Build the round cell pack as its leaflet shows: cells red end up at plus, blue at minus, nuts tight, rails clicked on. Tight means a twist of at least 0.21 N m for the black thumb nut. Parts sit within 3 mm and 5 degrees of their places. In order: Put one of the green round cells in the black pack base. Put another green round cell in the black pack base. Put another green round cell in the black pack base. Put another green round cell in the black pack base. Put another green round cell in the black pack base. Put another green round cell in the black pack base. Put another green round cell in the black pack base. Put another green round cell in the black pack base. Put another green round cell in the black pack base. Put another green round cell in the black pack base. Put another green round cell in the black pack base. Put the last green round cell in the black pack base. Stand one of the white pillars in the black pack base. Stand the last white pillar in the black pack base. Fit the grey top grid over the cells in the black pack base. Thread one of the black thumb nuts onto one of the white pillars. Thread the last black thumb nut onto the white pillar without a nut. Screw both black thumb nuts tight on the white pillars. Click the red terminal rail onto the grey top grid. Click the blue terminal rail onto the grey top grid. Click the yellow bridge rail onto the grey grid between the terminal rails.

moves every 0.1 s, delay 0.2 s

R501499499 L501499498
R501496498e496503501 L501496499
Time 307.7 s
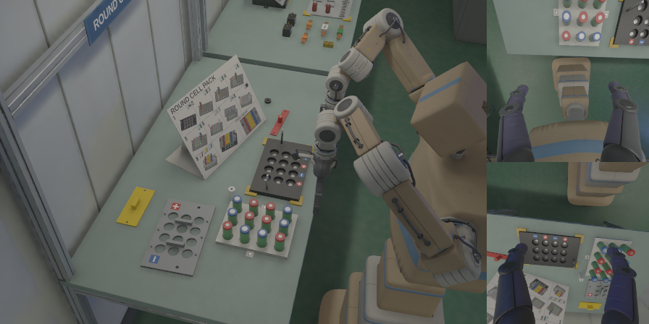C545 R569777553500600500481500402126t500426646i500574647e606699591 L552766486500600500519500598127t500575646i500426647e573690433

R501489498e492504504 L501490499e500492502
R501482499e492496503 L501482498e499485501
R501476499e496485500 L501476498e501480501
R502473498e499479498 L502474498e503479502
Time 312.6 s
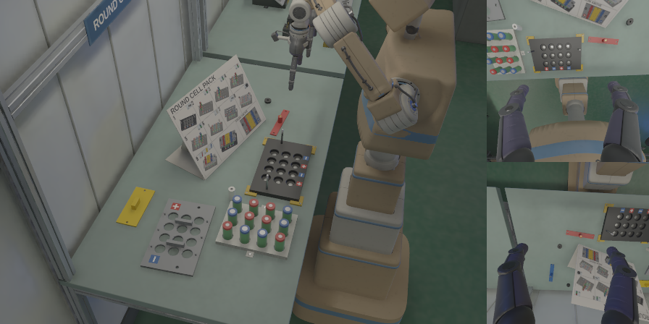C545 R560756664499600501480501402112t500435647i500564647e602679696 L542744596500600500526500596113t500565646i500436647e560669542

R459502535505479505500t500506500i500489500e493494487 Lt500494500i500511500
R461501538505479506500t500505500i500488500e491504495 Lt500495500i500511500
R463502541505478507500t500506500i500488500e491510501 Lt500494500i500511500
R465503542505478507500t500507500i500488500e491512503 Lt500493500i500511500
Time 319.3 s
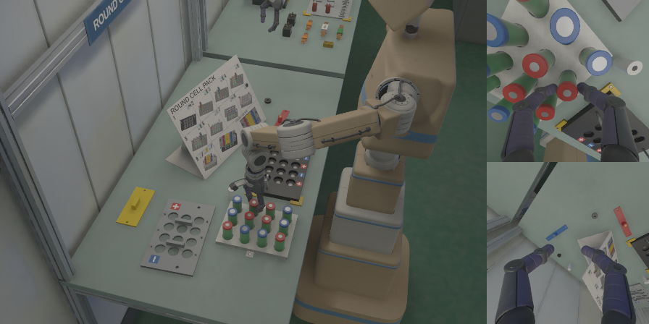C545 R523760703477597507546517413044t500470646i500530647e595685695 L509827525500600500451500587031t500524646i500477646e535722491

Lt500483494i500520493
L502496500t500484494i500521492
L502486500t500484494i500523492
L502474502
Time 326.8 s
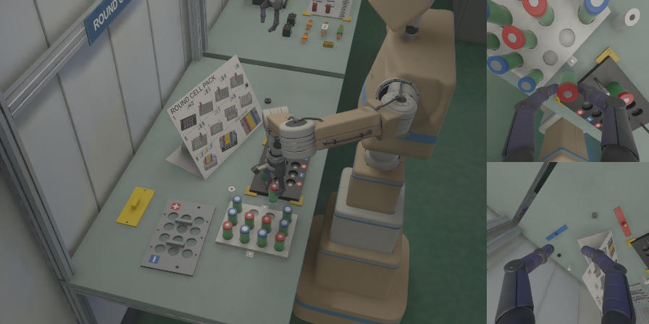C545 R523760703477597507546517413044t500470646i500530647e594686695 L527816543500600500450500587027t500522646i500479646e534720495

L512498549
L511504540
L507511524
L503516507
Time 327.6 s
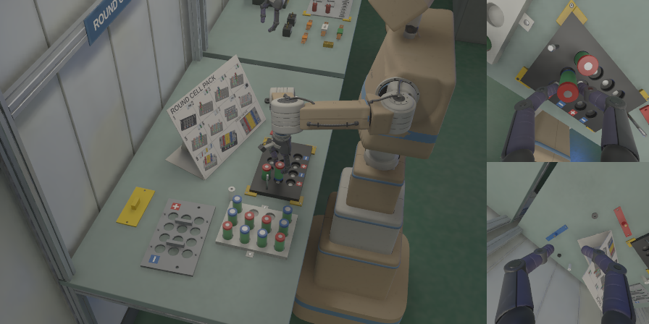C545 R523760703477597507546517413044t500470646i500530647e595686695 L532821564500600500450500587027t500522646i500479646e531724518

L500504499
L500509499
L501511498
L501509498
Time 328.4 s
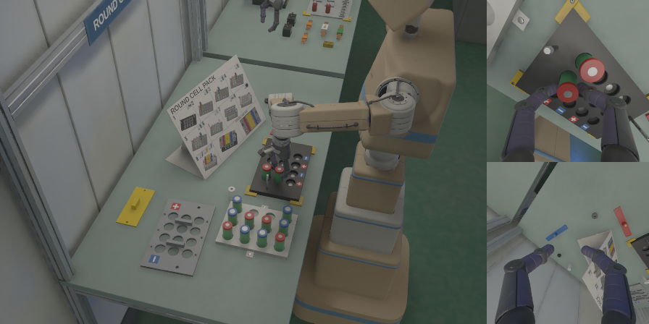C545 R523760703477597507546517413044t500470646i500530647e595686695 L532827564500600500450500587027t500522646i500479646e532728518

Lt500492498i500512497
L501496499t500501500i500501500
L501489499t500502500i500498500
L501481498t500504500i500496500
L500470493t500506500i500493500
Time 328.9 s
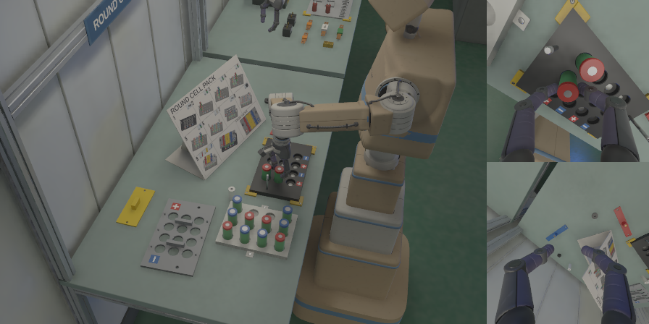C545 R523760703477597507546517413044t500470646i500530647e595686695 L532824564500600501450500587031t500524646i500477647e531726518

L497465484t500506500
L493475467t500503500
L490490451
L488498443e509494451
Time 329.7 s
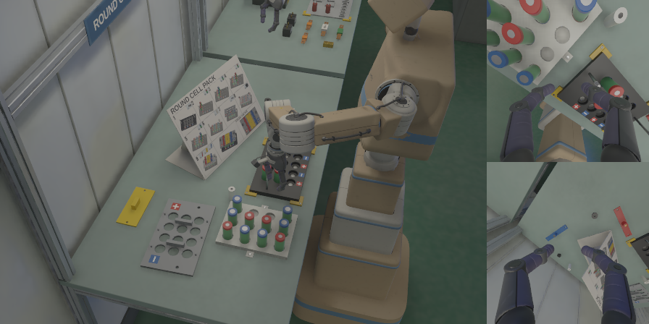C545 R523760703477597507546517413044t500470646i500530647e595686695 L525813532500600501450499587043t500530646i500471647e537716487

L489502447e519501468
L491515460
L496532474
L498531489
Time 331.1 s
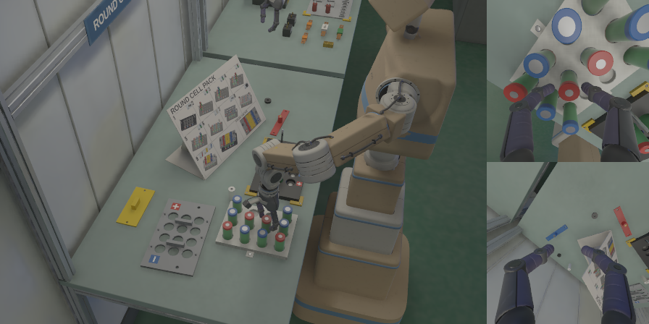C545 R523759703477597507546517413044t500470646i500530647e594686695 L519827507500600500450500587043t500530646i500471647e545723473

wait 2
Lt500495500i500505500
hold
Lt500495500i500505500
Lt500495500i500506500
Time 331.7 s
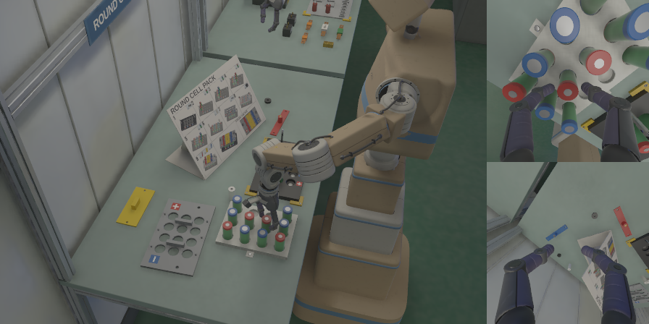C545 R523759703477597507546517413044t500470646i500530647e594686695 L519826508500600500450500587039t500527646i500473647e545723473

Lt500495500i500505500
Lt500498500i500506500
Lt500497499i500506498
Lt500491497i500515495
Lt500485494i500522491
Lt500484494i500522491
L501492500t500483494i500523491
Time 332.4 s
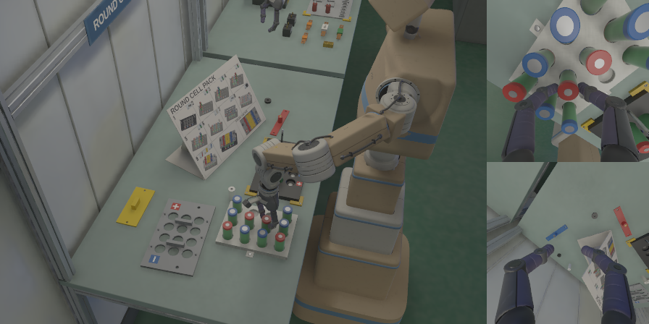C545 R523759703477597507546517413044t500470646i500530647e594686695 L519827507500600500450500587028t500522646i500479647e545723473

L501481500
R502499500 L506476511t500484495
L515479529
L521485543
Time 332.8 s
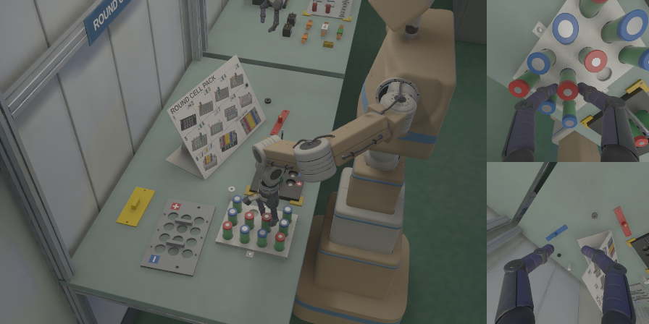C545 R523759702477597507546517413044t500470646i500530647e594686695 L520821509500600500450500587027t500522646i500479647e545720472

L524490551e479496533
L525493553e478496541
L525493553
L525493552
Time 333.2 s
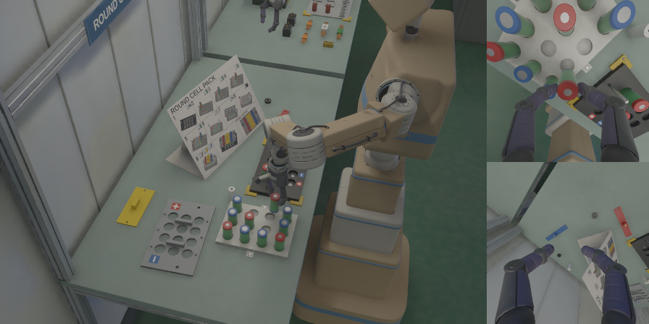C545 R523760703477597507546517413044t500470646i500530647e594686695 L530816533500600500450500587027t500522646i500479647e538718485

L526493552
L525496550
L522502545
L517509533
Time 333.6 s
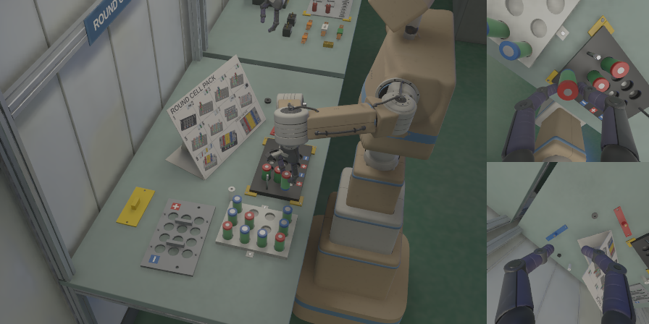C545 R523760703477597507546517413044t500470646i500530647e594686695 L540815555500600499450500587027t500522646i500479647e532719507

L508515515
L502515502
hold
L501500498
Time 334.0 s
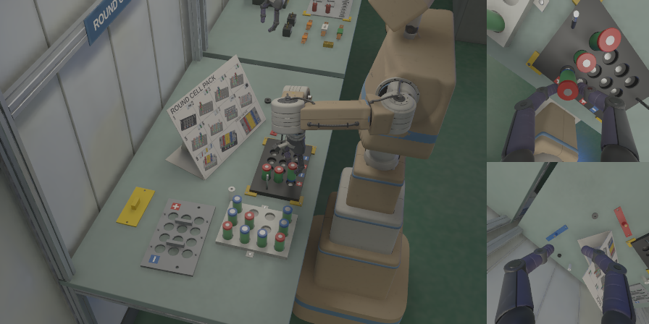C545 R523760703477597507546517413044t500470646i500530647e594686695 L543821561500600499450500587027t500522646i500479647e531725517

hold
hold
hold
hold
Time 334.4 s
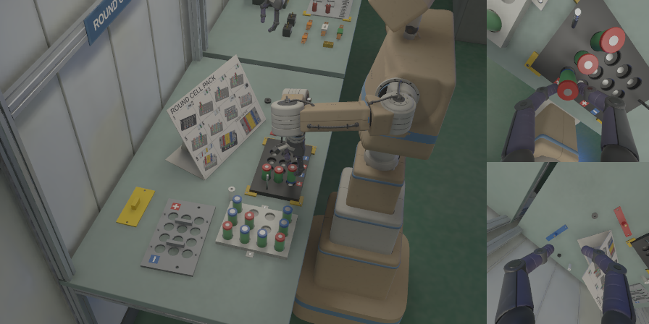C545 R523760703477597507546517413044t500470646i500530647e594686695 L543821561500600500450500587027t500522646i500479647e531725517

L500499498
hold
L501498498
hold
hold
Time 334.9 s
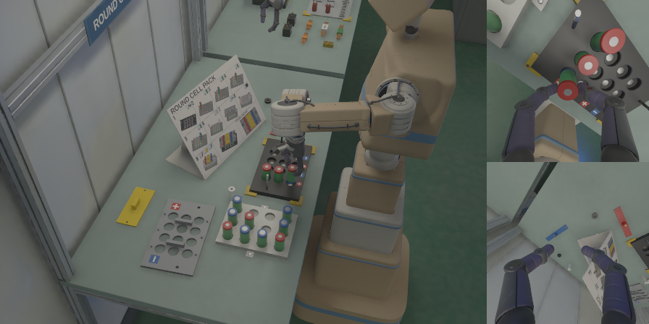C545 R523760703477597507546517413044t500470646i500530647e594686695 L543821561500600500450500587027t500522646i500479647e531725516

L501503500
L501508501
L501511500
L501511499
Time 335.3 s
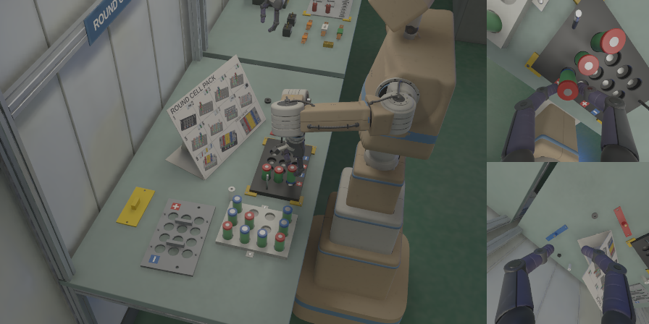C545 R523760703477597507546517413044t500470646i500530647e594686695 L543822561500600500450500587027t500522646i500479647e531726517

L501506499
hold
hold
Lt500488496i500518494
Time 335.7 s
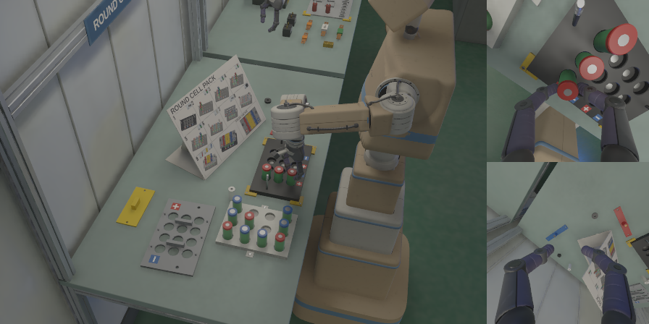C545 R523760703477597507546517413044t500470646i500530647e594686695 L543826561500600500450500587027t500522646i500479647e532729517

L501496499t500496499i500506499
L501489499t500501500i500499500e499490501
L500481499t500503500i500497500
L495471496t500505500i500496500
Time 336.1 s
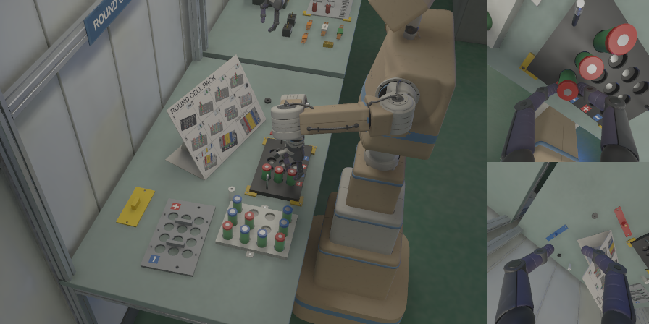C545 R523760703477597507546517413044t500470646i500530647e594686695 L543825561500600500450500587028t500522646i500478647e531727517

L487466490t500508499i500493499
L473476480t500505500
L460491471i500496500
L454498467i500499500
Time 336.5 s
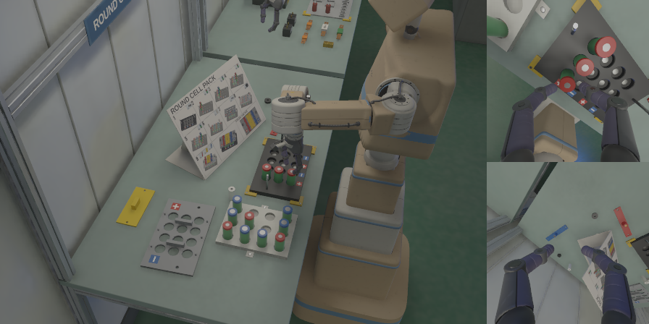C545 R523760703477597507546517413044t500470646i500530647e594686695 L539814558500600500450500587040t500529646i500473647e531718510

L451498467
L453498468
L453498468
L455498468
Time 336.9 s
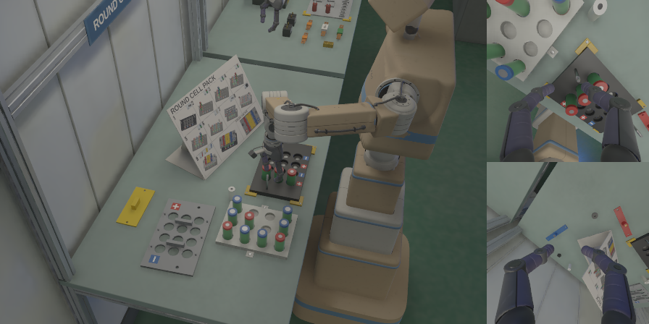C545 R523760703477597507546517413044t500470646i500530647e594686695 L515813543501600500450500587044t500530646i500470647e533717499

L456501470
L466516477
L480531486
L492532494
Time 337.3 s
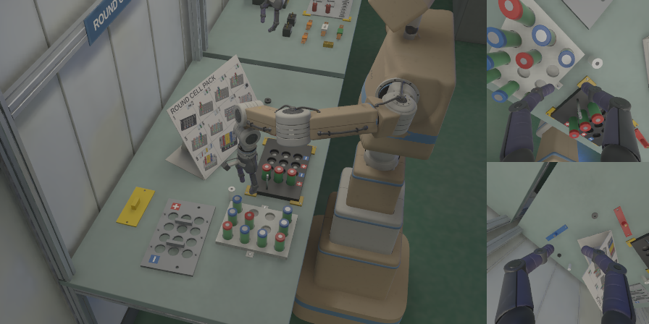C545 R523760703477597507546517413044t500470646i500530647e595686695 L497816530501600500450500587043t500530646i500470647e533719499

L499524499
L502513501
hold
L502500500
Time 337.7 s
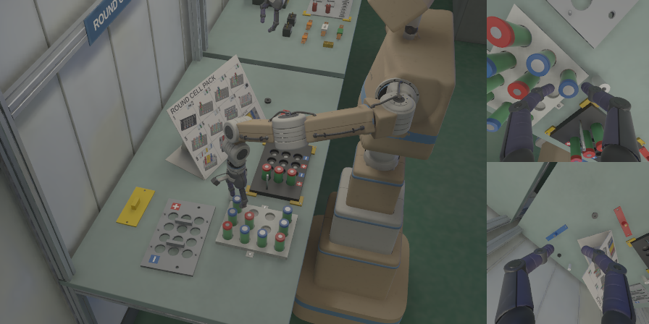C545 R523760703477597507546517413044t500470646i500530647e595686695 L494826529501600500450500587043t500530646i500470647e532726503

hold
Lt500495500i500505500
L502498500
Lt500495500i500505500
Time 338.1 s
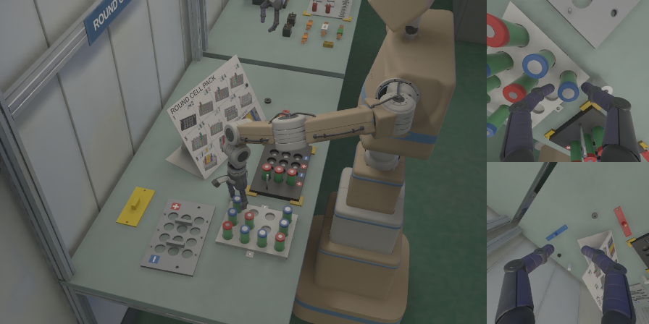C545 R523760703477597507546517413044t500470646i500530647e595686695 L495827529500600500450500587042t500529646i500471647e532726503

Lt500495500i500505500
Lt500495500i500505500
Lt500499500i500505500
Lt500497499i500504499
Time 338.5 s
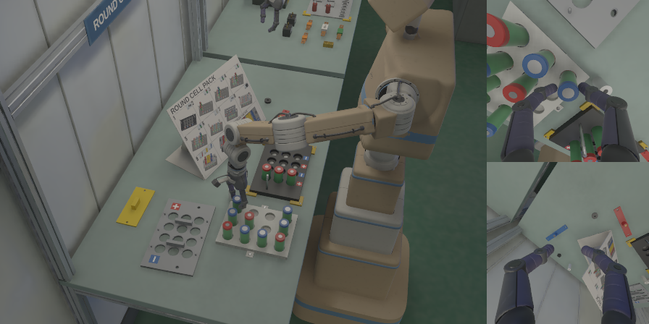C545 R523760703477597507546517413044t500470646i500530647e595686695 L495827529500600500450500587031t500523646i500476647e532726503

Lt500491497i500512496
Lt500484494i500520492
Lt500483494i500522491
L502496500i500522491
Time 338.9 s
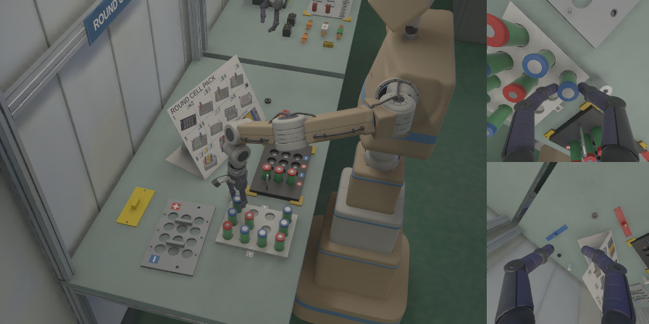C545 R523760703477597507546517413044t500470646i500530647e595686695 L495827529500600500450500587028t500522646i500478646e532726503

L502486500
L503476502
L512471516e498481503
Re495502497 L521472532e498482510
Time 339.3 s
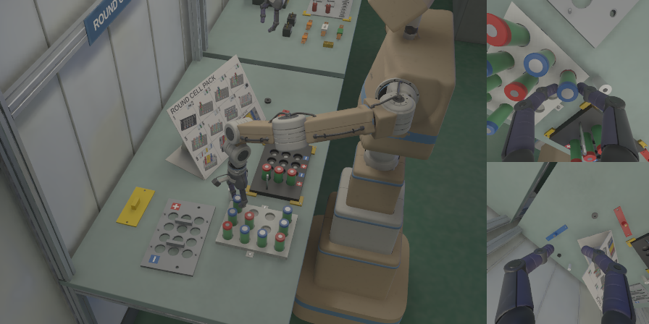C545 R523760703477597507546517413044t500470646i500530647e595686695 L495823529500600500450500587027t500521646i500478646e533723501

Re496501497 L527476542e497487517
L530478547e496490522
L530479547e497492527
L530479547e498491531
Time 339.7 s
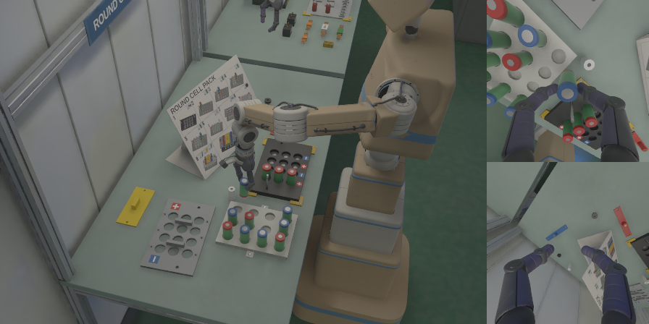C545 R523760703477597507546517413044t500470646i500530647e595686695 L503812544499600500450500587027t500521646i500478646e532716506

L530479547e500487535
L530480547e503483540
L528490544
L524504536501501500500
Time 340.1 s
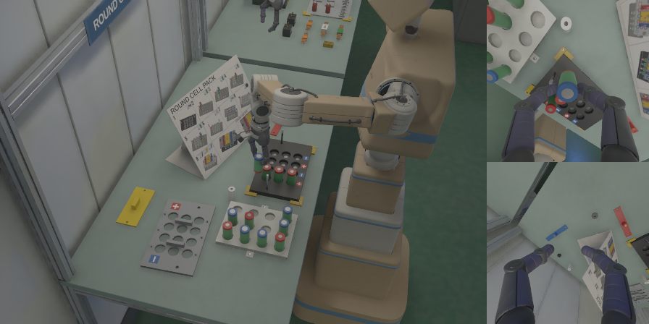C545 R523760703477597507546517413044t500470646i500530647e595686695 L518803567499600500450500587027t500521646i500478646e532710521

L515526522
L505542506
L501540499
L500527497
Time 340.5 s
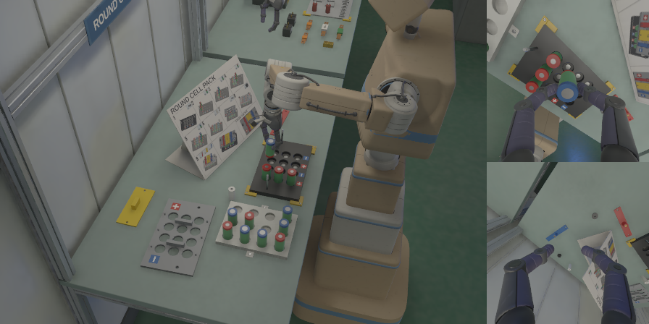C545 R523760703477597507546517413044t500470646i500530647e594686695 L524813578500600500451500587027t500521646i500478646e533718531

L501514497
hold
hold
hold
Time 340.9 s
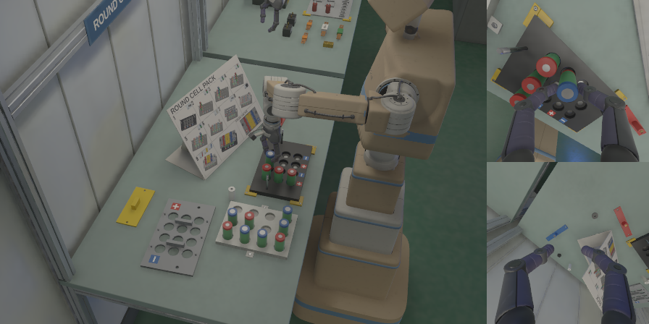C545 R523760703477597507546517413044t500470646i500530647e595686695 L524821578500600500451499587027t500521646i500478646e533723532

L500504499
L500509499
L501511499
L501509499
